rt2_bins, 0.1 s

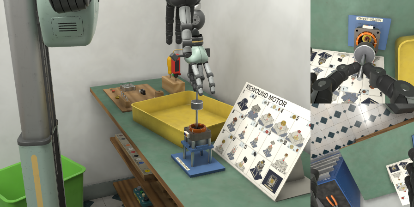R 363 -560 1348, 0 0 -100, 0 100 0, 126, tips 0 -75 145, 23 74 147, 0 74 147, -23 74 147. L 472 -94 1102, 3 -10 -100, -28 95 -10, 1, tips 0 9 145, 23 -79 145, 0 -9 146, -23 -78 145. Base. Camera 241 -1492 1528, 6 94 -32, 100 -7 -3

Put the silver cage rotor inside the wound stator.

0 128 128 128 128 128 128 0 128 128 128 128 128 128 128 128 128 128 128 128 128 128 125 128 128 128 255 128 128 128 128 128 128 128 128 128 128 128 128 128 128 128
